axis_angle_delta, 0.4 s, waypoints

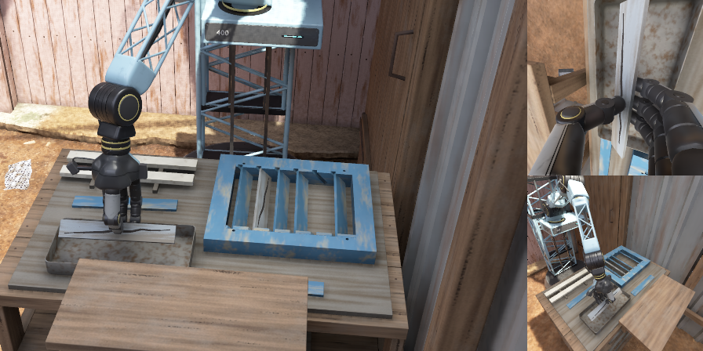R 928 -220 845, 30 0 -95, -95 0 -30, 0, tips 0 4 165, 30 28 180, 0 27 180, -30 27 180. Camera 2098 98 1866, -81 -1 -59, -4 100 4

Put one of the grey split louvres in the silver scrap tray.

position: 0.0 0.1 -1.8; rotation: -0.92 -0.38 0.09 0.4; thumb: 0.0 0.4 -0.2; index: 0.0 -0.3 0.0; middle: 0.0 -0.3 -0.1; ring: 0.0 -0.3 -0.1
